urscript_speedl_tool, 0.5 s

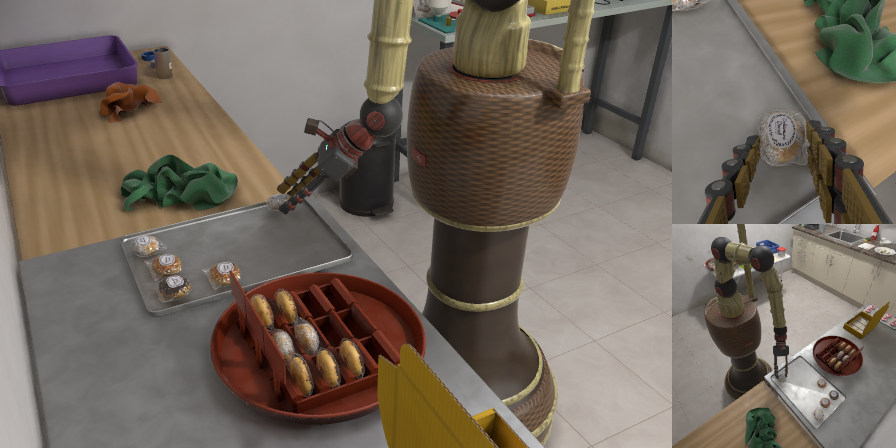R -105 732 1277, -67 73 15, 5 -16 99, 44. Base. Camera 778, -1 53 85, 100 1 0

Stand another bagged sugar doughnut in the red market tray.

speedl(in_tool([0.031, -0.090, -0.099, 0.15, 0.03, -0.16]), a=5)
rq_move(170)
set_base([0.000, 0.000, 0.000])
